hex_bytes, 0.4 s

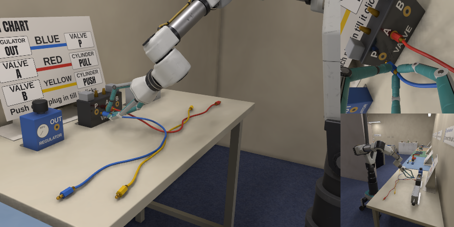R -185 339 1006, -68 62 40, 53 79 -32, 11, tips 0 -17 199, 8 1 198, -9 2 198. Base. Camera 392, 0 31 95, 100 -1 0

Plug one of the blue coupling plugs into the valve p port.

7FD7688C381386C85AF3B800800800800800800800800800800800800
